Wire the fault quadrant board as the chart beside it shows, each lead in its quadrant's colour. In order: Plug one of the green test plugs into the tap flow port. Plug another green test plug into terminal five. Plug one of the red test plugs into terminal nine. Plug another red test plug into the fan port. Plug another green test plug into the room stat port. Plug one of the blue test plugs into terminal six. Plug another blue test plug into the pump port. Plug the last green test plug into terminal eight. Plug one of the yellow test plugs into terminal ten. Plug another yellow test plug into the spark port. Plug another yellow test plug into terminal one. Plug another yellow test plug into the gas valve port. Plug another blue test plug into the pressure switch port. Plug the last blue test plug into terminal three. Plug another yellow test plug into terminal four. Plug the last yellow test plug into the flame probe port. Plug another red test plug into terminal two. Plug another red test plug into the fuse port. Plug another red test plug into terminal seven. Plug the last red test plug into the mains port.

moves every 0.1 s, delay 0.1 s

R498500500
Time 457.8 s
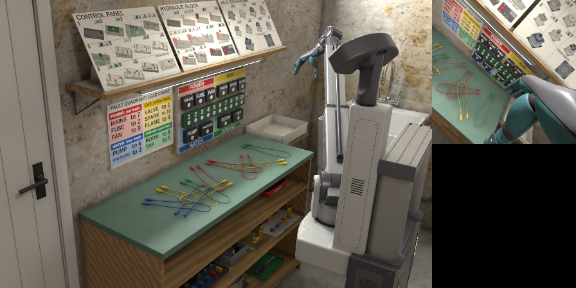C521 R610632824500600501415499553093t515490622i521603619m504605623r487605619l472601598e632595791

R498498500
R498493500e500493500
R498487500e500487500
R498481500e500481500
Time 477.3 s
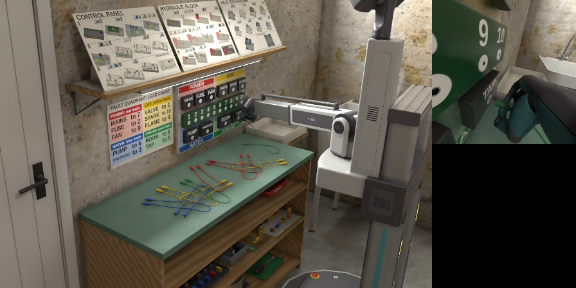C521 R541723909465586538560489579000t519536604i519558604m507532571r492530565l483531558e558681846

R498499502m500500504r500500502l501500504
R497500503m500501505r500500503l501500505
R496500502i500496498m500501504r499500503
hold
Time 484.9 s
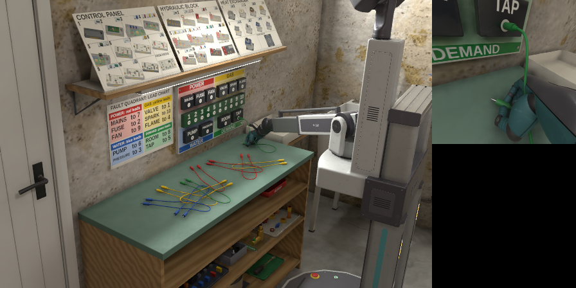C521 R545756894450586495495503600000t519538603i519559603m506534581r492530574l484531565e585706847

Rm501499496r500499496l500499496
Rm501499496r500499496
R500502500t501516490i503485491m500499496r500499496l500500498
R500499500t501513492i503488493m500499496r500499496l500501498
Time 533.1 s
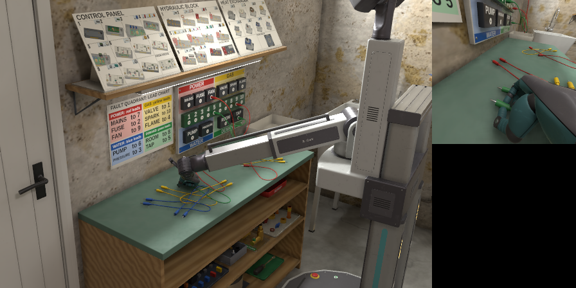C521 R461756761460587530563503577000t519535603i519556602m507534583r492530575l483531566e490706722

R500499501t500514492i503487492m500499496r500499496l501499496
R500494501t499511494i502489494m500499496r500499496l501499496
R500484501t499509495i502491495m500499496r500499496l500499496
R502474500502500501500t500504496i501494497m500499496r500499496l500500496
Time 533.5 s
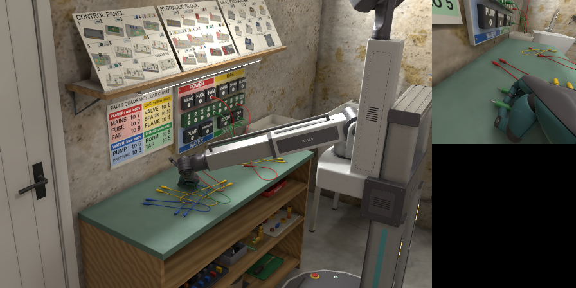C521 R461755761460587530563503577000t518536605i520557603m507533578r492529570l484531561e490705722

R506467497506500503500t500502497i499496498m500499496r500499496
R510462494510500505500t501502497m500500497r500500497l500501500
R513458491513500506500m500501498l500500502
R515456490515500508500t500503497r500501498
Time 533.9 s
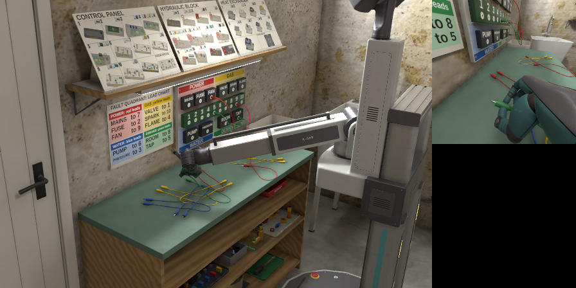C521 R464740759455581538563498578000t519535605i519558604m507532573r492528567l483531558e494696718

R515455490516500509500i501494497m500501499l501500501
R515455490516500509500t500504497m500500498r500500497l501500499
R515455490515501508500t500505496i501493496
R515455491514501508500m500500498r500500497
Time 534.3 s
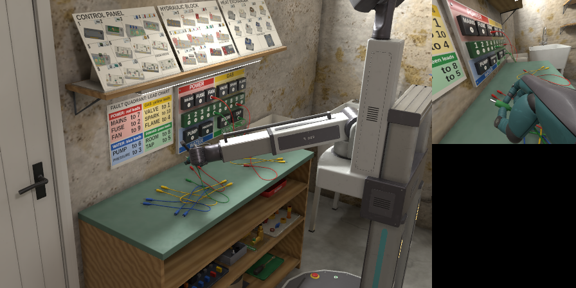C521 R470720755447565554564489576000t519535605i519558604m507533572r492529566l483531558e504689709

R513455492513501508500
R513455492513501508500
R512455492512501508500
R511454492511500509500
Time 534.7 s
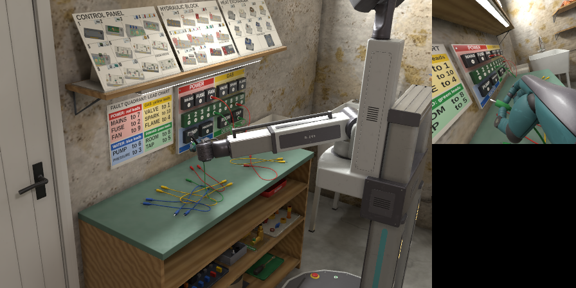C521 R476700751441548565566482573000t519535605i519558604m507533570r493529565l483531557e512681702

R511454493510500508500
R510453493510501508500
R509453494509501508500
R509453495508501507500
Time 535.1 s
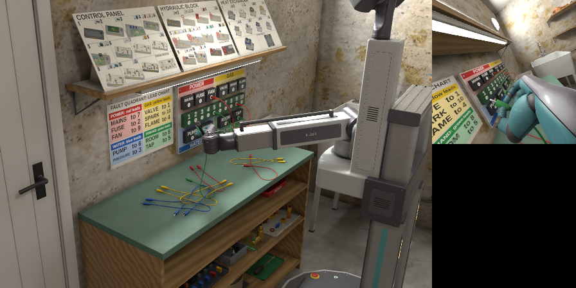C521 R480680748437531571569480570000t519535604i519558604m507533570r493529565l483531557e518672697

R509453495507501507500
R508453495506502507500
R507453496505502507500
R506452496505502507500
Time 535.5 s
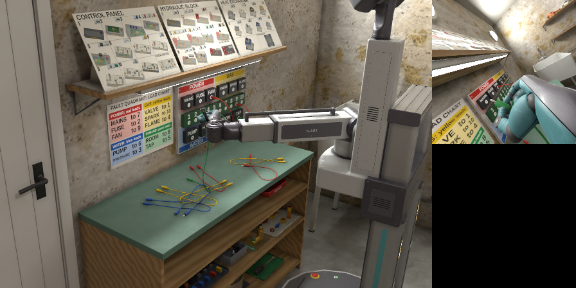C521 R484659745436519574572481567000t519536604i519558604m507533570r493529565l483531557e522660695

R506452497504501507500
R506452498504502506500
R507452500503502506500
R507452500502502506500
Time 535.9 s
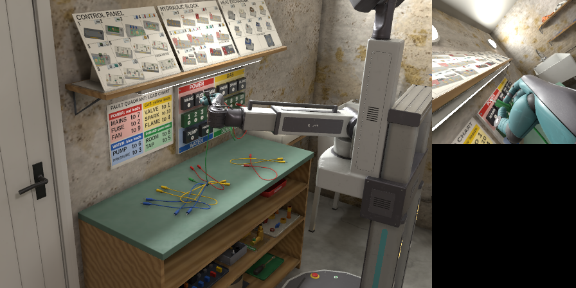C521 R487638744436509577575484564000t519536604i519558604m507533570r493529565l483531557e523646693

R507452501501503505500
R507451502500503505500
R508452504499503505500
R509452505499504504500
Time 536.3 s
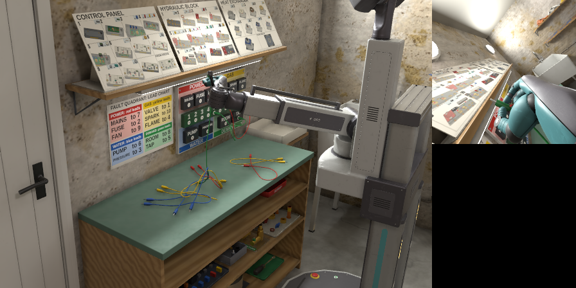C521 R490618744439504579578490561000t519536604i519558604m507533570r493529565l483531557e523630692

R510452506498504504500
R511454508497504504500
R514461513497504503500
R516469519497504502500
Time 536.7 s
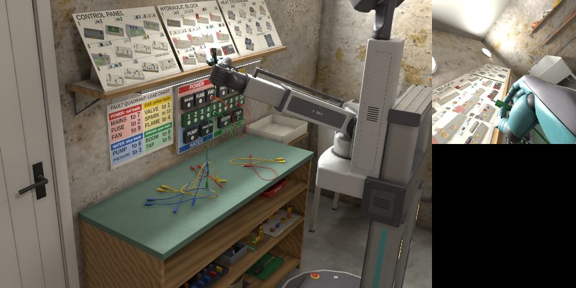C521 R495598746443504582582497557000t519536604i519558604m507533570r493529565l483531557e524611693

R518486526498502502500
R520501532499501501500
R521511536
R521514538
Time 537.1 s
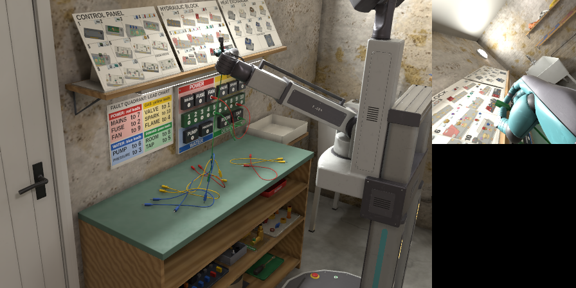C521 R503593757445506583584500555000t519536604i519558604m507533570r493529565l483531557e529604702

R522515538
R522515537
R522516537
R521515537
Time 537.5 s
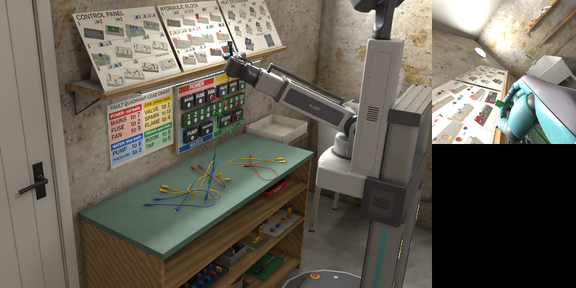C521 R512600773445506583584500555000t519536604i519558604m507533570r493529565l483531557e539610714

R522515538
R521515536
R517512530
R512509522
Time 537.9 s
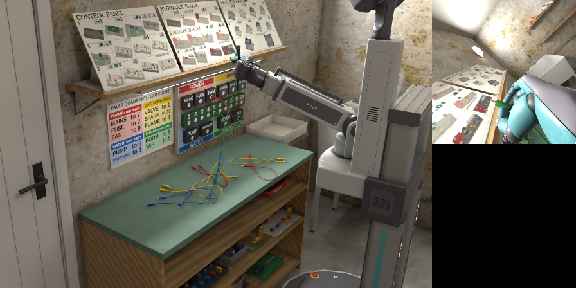C521 R521606788445505583584500555000t519536604i519558604m507533570r493529565l483531557e548616727

R507505513
hold
R500500502t500504497
hold
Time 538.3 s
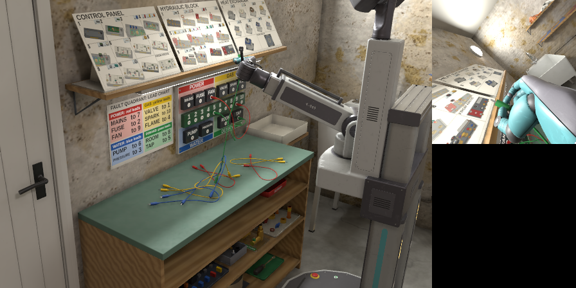C521 R524608792445506583584500555000t519536604i519558604m507533570r493529565l483531557e551618731

hold
hold
hold
R499500503
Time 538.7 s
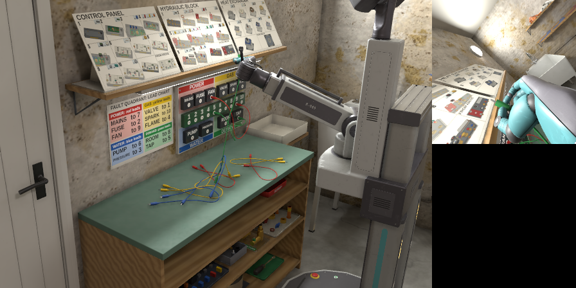C521 R524608792445506584584500555000t519535605i519558604m507533570r493529565l483531557e551618731

hold
hold
hold
hold
R502511510497500498500
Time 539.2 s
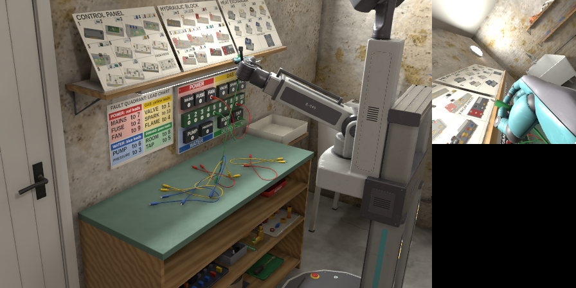C521 R524608792445506584584500555000t519535605i519558604m507533570r493529565l483531557e551618731

R503523519494500497500
R504534527492499496500
R505540531490498494500
R506543534488498493500
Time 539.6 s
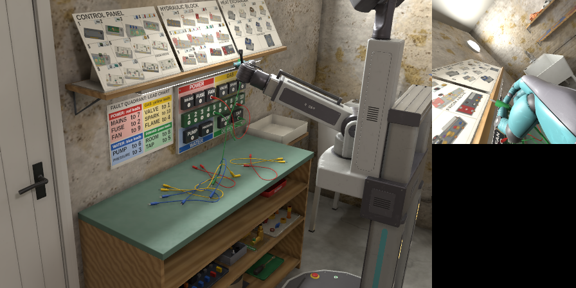C521 R525616798445513583583500555000t519535605i519558604m507533570r493529565l483531557e552622736

R506543534488498494500
R505544535488497494500
R505545535488497494500
R505544534488497494500
